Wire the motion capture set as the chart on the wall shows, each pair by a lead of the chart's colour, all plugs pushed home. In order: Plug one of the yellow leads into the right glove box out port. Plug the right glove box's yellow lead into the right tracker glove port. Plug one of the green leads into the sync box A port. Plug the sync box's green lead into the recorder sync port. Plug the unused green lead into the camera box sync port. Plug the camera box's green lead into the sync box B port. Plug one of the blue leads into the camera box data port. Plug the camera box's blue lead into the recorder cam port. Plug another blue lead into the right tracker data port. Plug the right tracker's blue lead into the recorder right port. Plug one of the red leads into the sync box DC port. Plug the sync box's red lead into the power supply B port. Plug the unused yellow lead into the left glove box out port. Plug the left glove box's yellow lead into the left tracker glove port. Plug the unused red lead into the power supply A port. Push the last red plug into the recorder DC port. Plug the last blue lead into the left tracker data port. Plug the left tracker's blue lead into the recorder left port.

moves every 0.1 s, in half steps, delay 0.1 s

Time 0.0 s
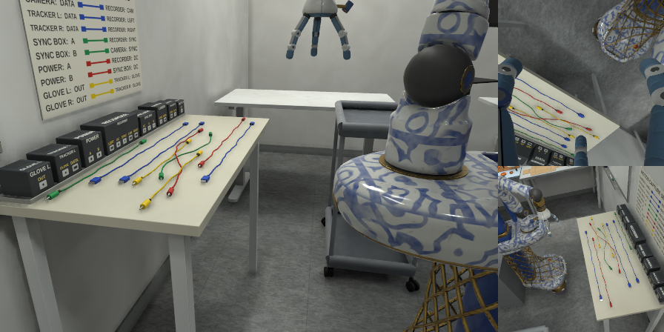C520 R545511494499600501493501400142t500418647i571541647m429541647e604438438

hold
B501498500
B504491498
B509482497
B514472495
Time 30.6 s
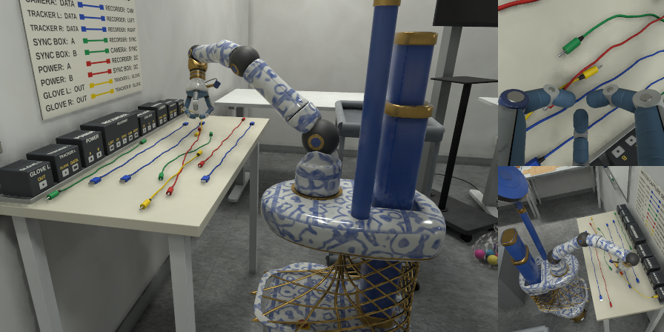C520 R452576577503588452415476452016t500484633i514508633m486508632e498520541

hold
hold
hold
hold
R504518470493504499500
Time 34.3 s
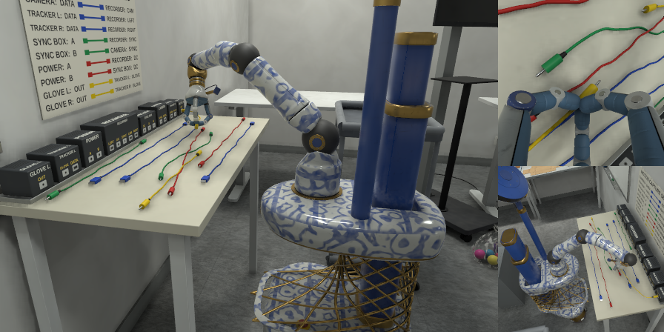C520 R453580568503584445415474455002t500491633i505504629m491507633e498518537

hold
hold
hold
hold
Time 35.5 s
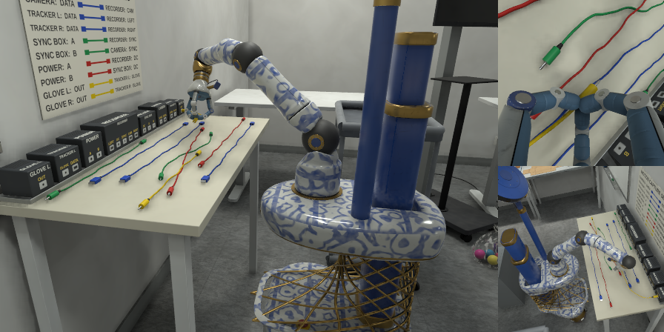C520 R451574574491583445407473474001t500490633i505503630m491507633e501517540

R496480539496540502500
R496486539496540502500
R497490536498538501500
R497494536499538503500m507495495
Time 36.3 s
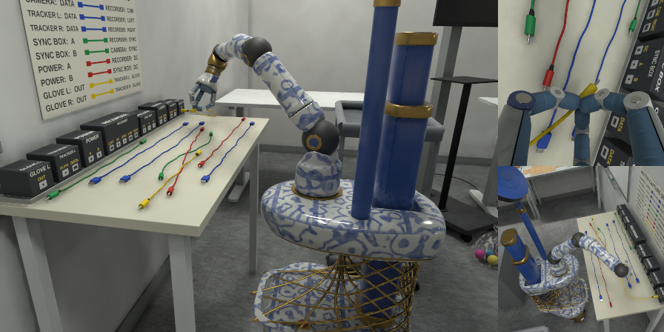C520 R449569590460580455409471529001t500490633i505503630m492506633e508514544

R497500536499540503500
R497500536499538503500t500506496i496498498m508494494
R497500536499538503500t500507496i496497497e500492488
R495502537499538503500t500508495i495497496m509493492
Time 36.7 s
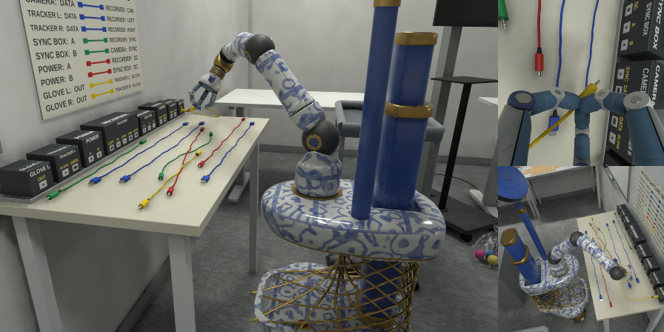C520 R448569598448579467421470553001t500491633i505503630m492507633e510512544

R494504535499540503500t500507495i495497497m509493493
R495506537499540503500t500506496i496497498m508494494
R493508538501538502500t500507495i495497497m509493493
R492510536502538504500t500508495i494496496m510492492
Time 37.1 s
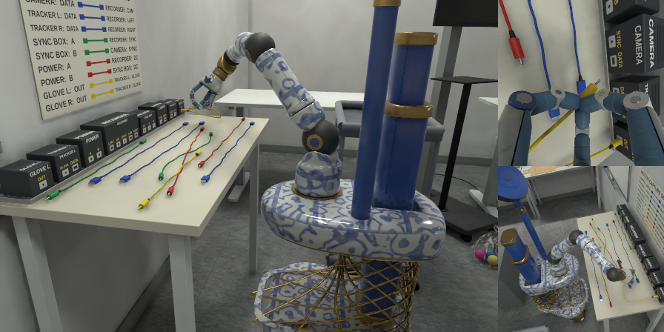C520 R446571607439577482440470574001t500491633i505503630m492507633e510510541

R491514537502538504500
R491518537502538504500
R486528537501538502500
R485530535501538502500
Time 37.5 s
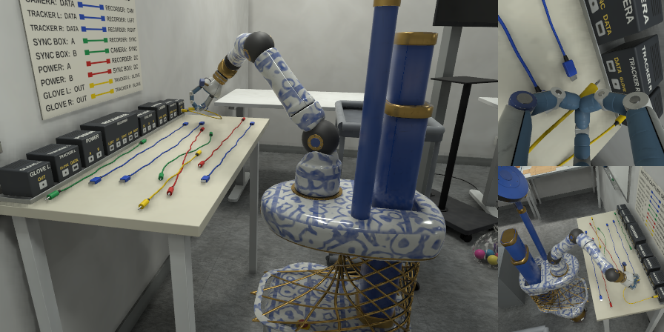C520 R444574615435576500462468587001t500491633i505503631m492507634e509510539

R487526530501530502500
R491518521501522502500e484508491
R496510509501512502500
R496504502t500506496i496498498m508494494
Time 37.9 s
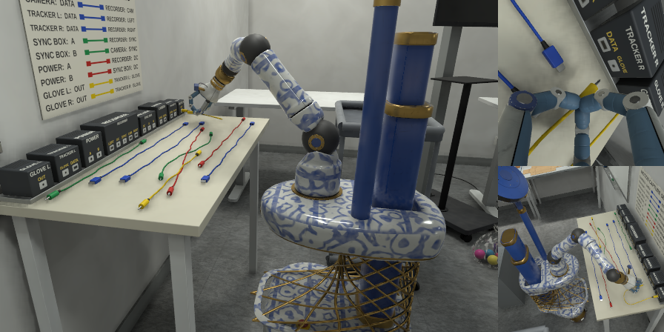C520 R442579621436576512480468593001t500491633i505503631m492507634e506511538

hold
hold
R487502505502500499500
R474504507502502499500
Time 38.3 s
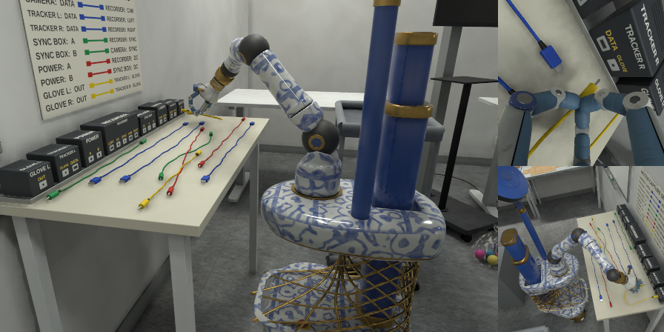C520 R442579621435575513481467593001t500491634i505503631m492507634e505512537

R466506509
R466504509500502500500
R471504509500502500500
R476506506
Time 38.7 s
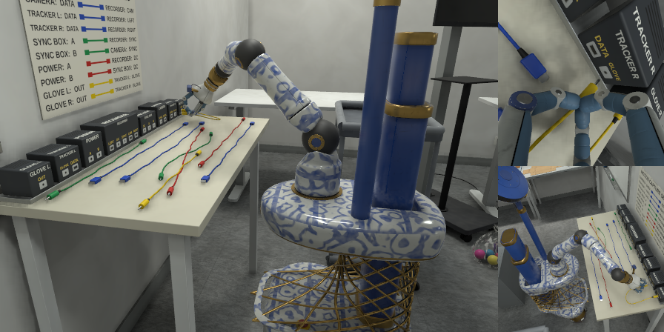C520 R435580623436576514482467593001t500491634i505503631m492507634e502515539

R482504505
R486504508
R489502506
R491504505
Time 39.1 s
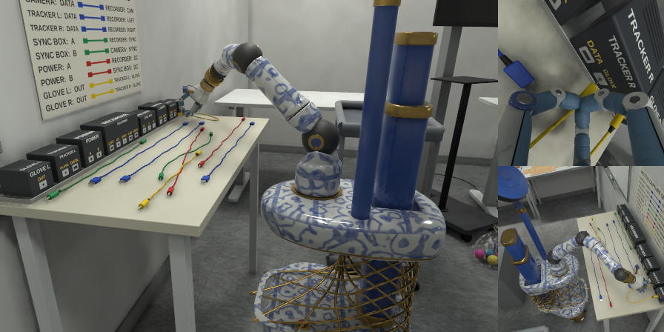C520 R431582625436576514482467593001t500491634i505503631m492507634e500518541

R493502504
R493500504
R492500502500500504500
R491500500501500506500t500508495i495497496m509493492
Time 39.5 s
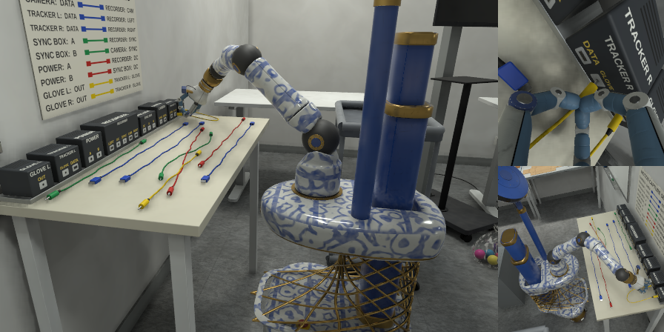C520 R430582625436575514482467593001t500491634i505503631m492507634e500519542

R488500500502500508500t500508494i494496495m510492491
R487500501502502508500t500509494
R483500502
R481500503
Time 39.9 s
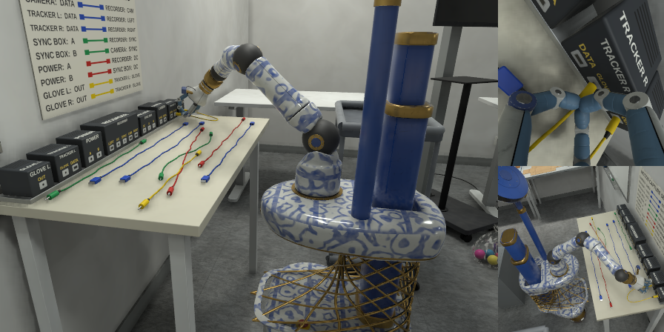C520 R429582625432572516485465593001t500491633i505503630m492506634e500519542

R480500502
R483500502
hold
hold
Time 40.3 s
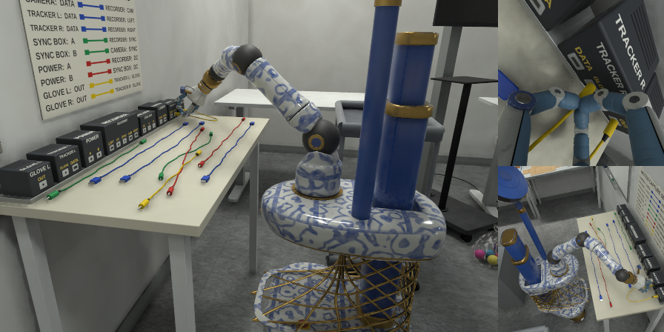C520 R428581626432572516485465593001t500490633i505502630m491505634e500519542

R491502500501500502500
R497502499
R502502499
R505500497
R505500497
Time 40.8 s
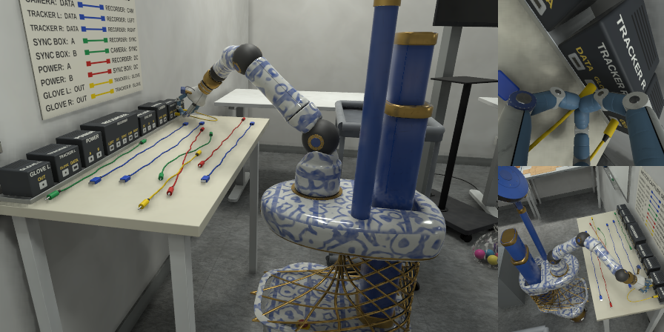C520 R428582625432571516485465592001t500491633i505503630m492506634e500519542

Rt500506496i496497498m508494494
Rt500507495i495497497m509493493
Rt500508495i494496496m510492492
Rt500508494i494496495
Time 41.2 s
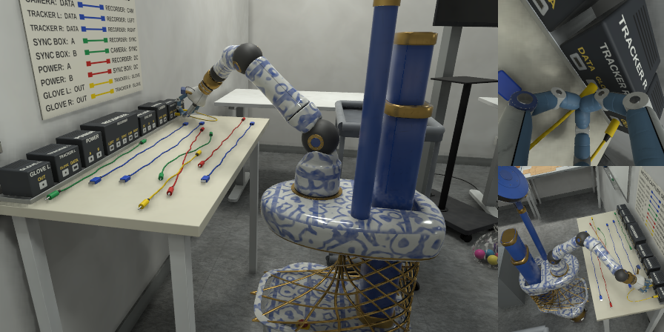C520 R428582625432571516485465592001t500491634i505504631m492507634e501518541

Rt500501496i500499497m504496494
Rt500490499i511506500m492502497
Rt500483500i517510501m484507498
Rt500483502i518510503m483508500
Rt500488501
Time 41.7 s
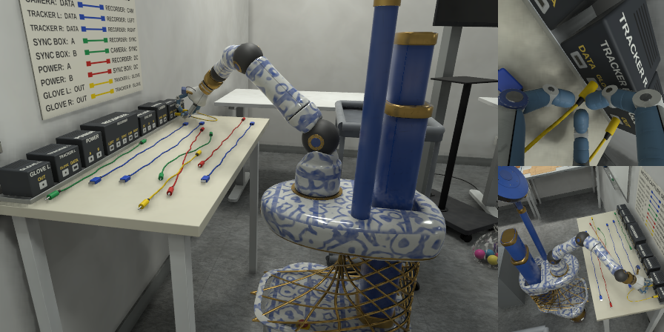C520 R429582625432571516485465592028t500477633i518511632m481511632e501518541

Ri506503501m495503501
hold
Rt500500499
Ri503502501
R500498500
R502496499
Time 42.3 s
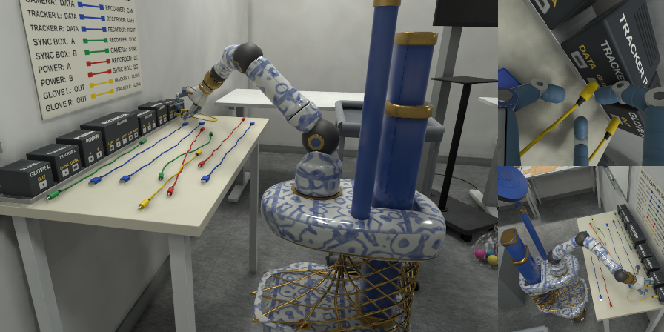C520 R429582625432571516485465592039t500472633i523513632m476514633e501518541

R504492500i503502501
R512478498i503502501
R525466495e510482485
R536460487499512498500i499500500
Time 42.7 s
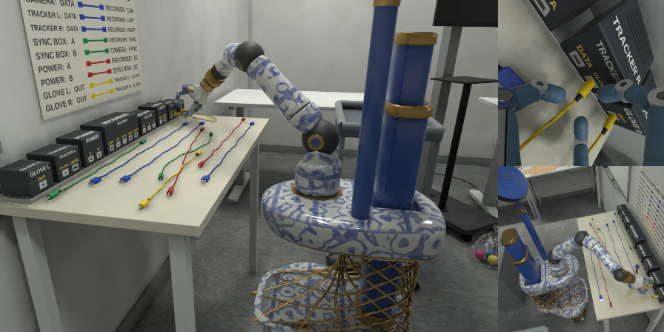C520 R430578625432571516485465592041t500472633i526515633m476514633e502517541

R537462473499524498500
R520470441498530496500
R500482416497532495500i499499500
R482490400496530493500
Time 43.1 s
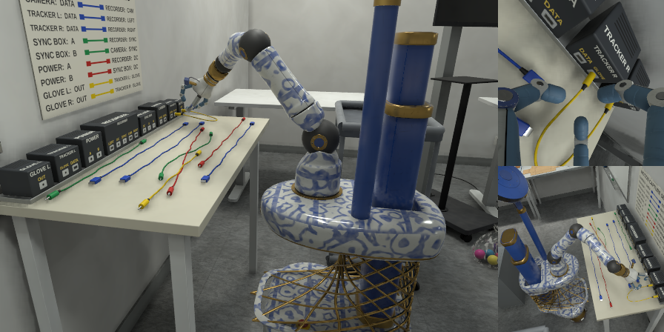C520 R436571617436572526500466594040t500472633i525515633m476514633e506508529

R478494398496530493500e507482396
R474496398496528493500e498496396
R471498397496528493500e492508397
R471500397496526493500e484520397
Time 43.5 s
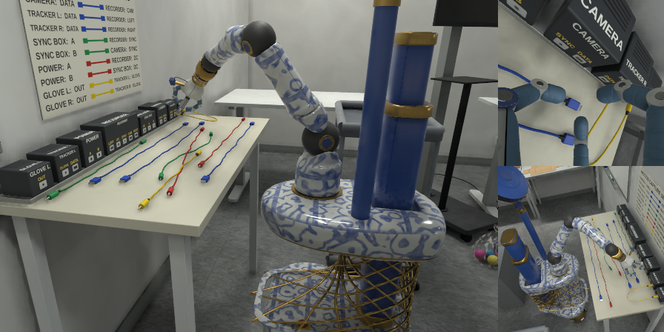C520 R432570596445575536518468593040t500472633i524514633m476514633e508503508

R470500400496526493500
R469500398496526493500
R469500398496526493500
R469500398494526494500
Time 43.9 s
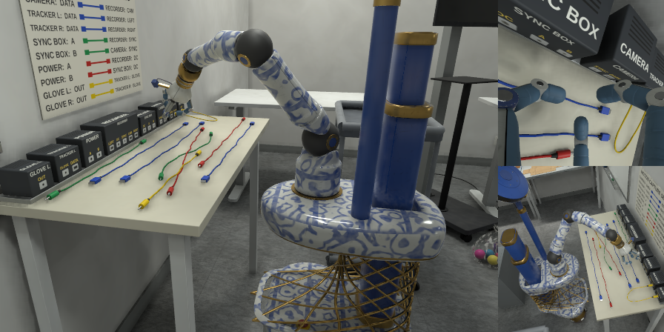C520 R426570575455578543533469589040t500472633i524514633m476514633e505509488

R469502398494526494500
R470504400495528496500
R471506397495528496500e482564437
R475512404495526496500e483562448
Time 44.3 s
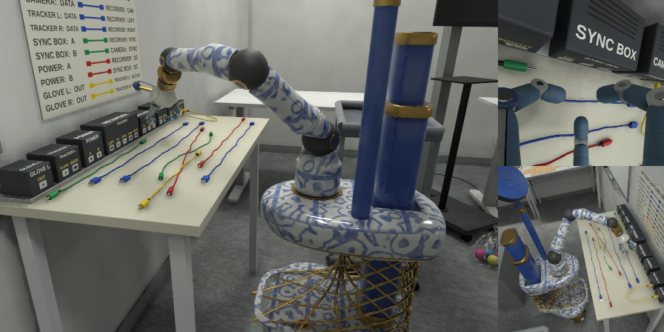C520 R420570551468581548550472582040t500472633i524514633m476514633e501523468

R477520412495524496500
R482524430496518497500
R489522451496514497500
R495514475
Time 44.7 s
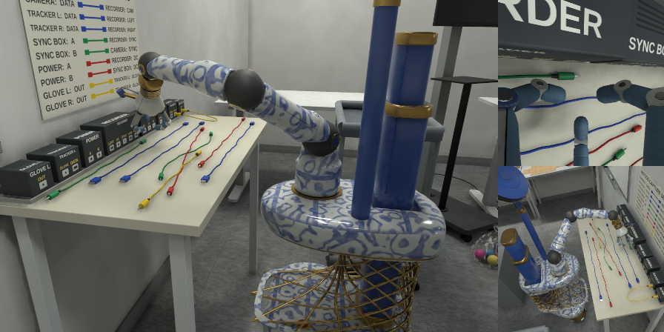C520 R417574538475583550560472575040t500472633i524514633m476514633e499531462

hold
hold
hold
R494508510
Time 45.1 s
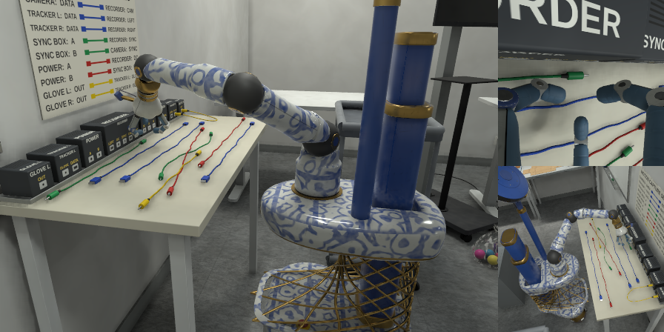C520 R416576535477584550561473574040t500472633i524514633m476514633e499533461

R487518523
R484526529
R485530527
R490536519
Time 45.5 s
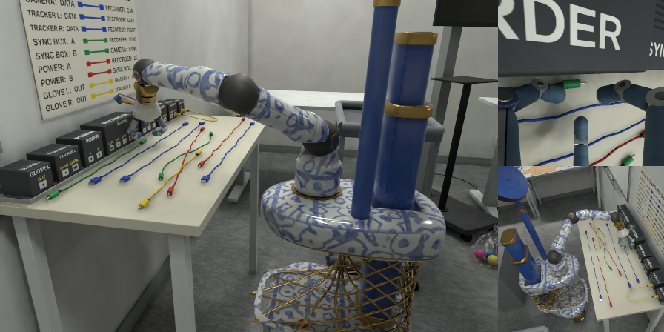C520 R414580540477584550561473574040t500472633i524514633m476514633e496534463

R499540510
R516528500
R535514492
R544504492e529492470
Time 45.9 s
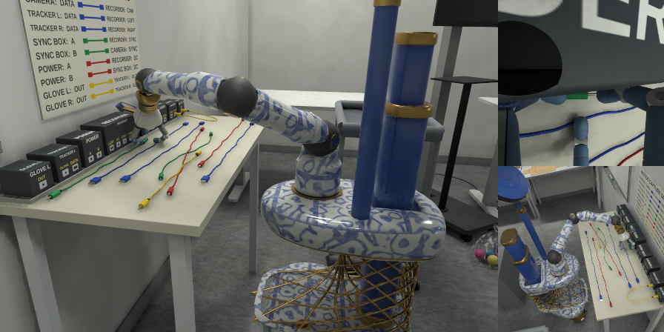C520 R416586541477584550561473574039t500473631i524514633m476514633e496535462

R545496491t500498502e530492472
R535482492500502500500
R525466495
R515462499
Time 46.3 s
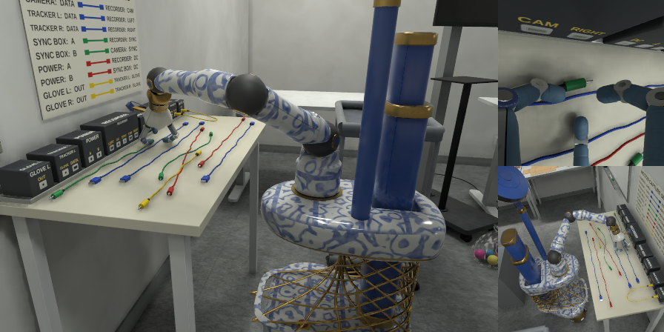C520 R423584540476583550562474574040t500472633i524514633m476514633e501533458

R511470499
R506484499t500500499
hold
hold
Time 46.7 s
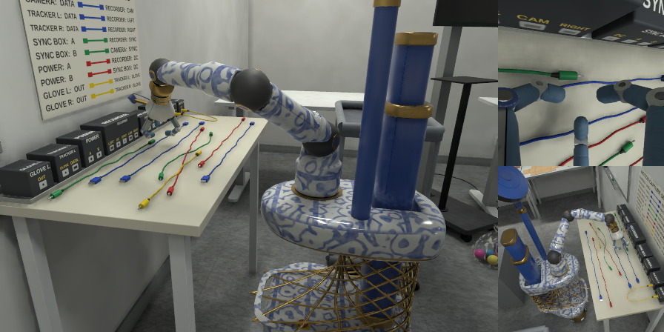C520 R425578539477584550562473574040t500472633i524514633m476514633e503530458

hold
hold
hold
hold
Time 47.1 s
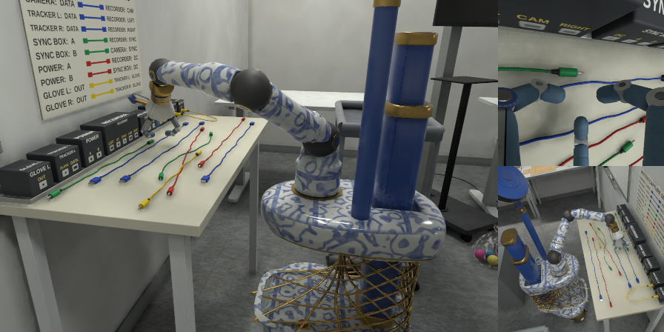C520 R425579539477584550562473574040t500472632i524514633m476514633e503530458

hold
hold
hold
R491488491503506501500t500502500i498499500m502499500
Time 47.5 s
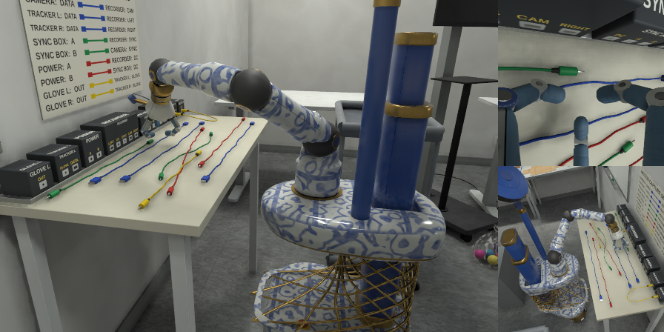C520 R425579539477584550562473574040t500472632i524514633m476514633e503530458

R481478478505514502500t500507500i493496500m506496500
R471478468507522501500t500512500i489494500m510494500
R467486465508526502500t500505500i495497499m505497499
R470498471506524503500t500501499i497498498m503498498
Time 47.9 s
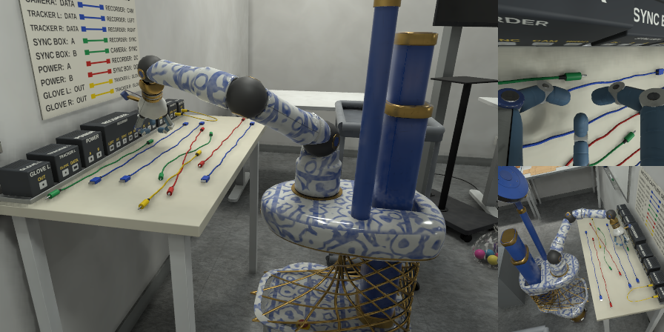C520 R421575535482581555570471566024t500480632i517510633m482510633e501535457

R479506478505518502500t500498500i498499500m502499500
R490506490503510501500t500502500i497498500m503498500
Rt500503501m503498501
Rt500505500
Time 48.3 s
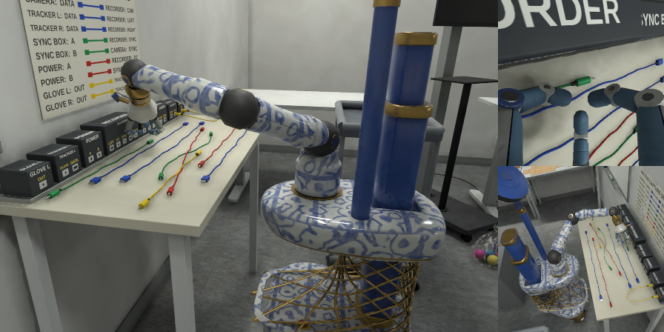C520 R417576531487579560577470556019t500481632i514508632m485508632e496541458

Rt500501499i498499499m502499499
R497502504t500502499i496498498m504498498
R489514526500502500500t500500499i498499498m502499498
R483530548t500499500i502501500m498501500
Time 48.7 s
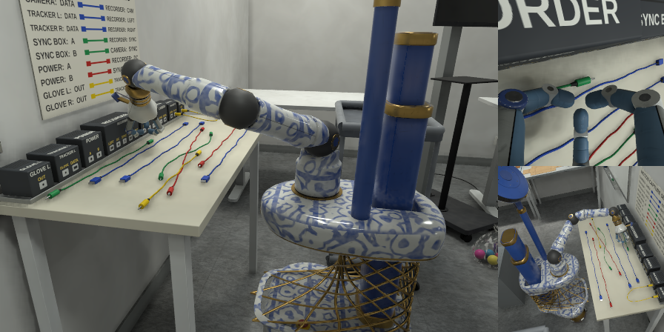C520 R416577533488579560577470556012t500483632i511507631m488507631e495542459

R488538541497502499500t500498501i505503502m495503502
R495536516t500498501i505503502
R500530500500500500500m497502501
R500526500e499520489
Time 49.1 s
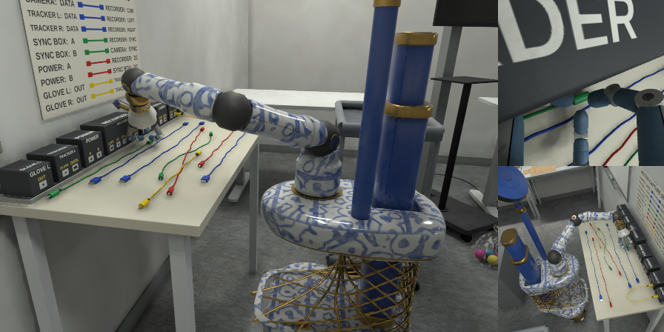C520 R415584538489580559578470556020t500482632i515509632m484509633e492544462

R500518500
R500510500
hold
hold
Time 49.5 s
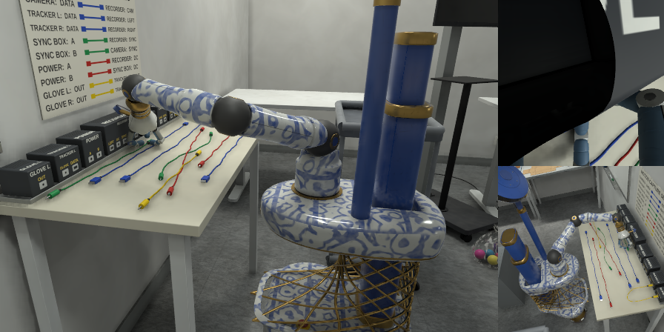C520 R415587538489580559578470555021t500481632i516509633m484510632e491546460

hold
R500502500t500505500i496497500m503497501
hold
R500504500t500505500i496497500m503497500
Rt500504500i495498500m504497500
R498504501t500504500i495498500m504497500
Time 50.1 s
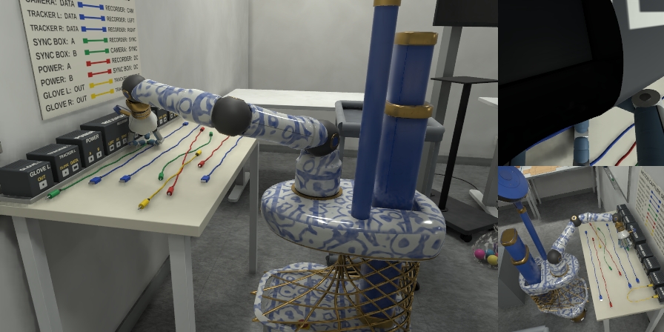C520 R415587538489580559578470555013t500486632i513507633m487508632e492546460

Rt500504500i495498500
Rt500501499i497499498m502498499
R498502501t500504497i494496496m505496496
R499496503m506496496
